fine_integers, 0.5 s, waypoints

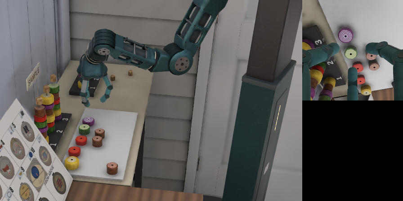R 388 282 122, 1 0 -100, -93 37 -1, 51, tips 0 -34 153, 29 17 153, -29 17 153. Base. Camera -451 1400 894, 42 -77 -48, -86 -51 6
38814,28233,12247,-17593,25973,-75,5103,0,-3389,15281,2940,1697,15271,-2911,1681,15276,0,0,0

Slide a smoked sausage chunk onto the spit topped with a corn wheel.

30628,36641,5935,-18067,25658,31,5115,0,-3387,15286,2866,1708,15265,-2863,1664,15275,10,-1,0
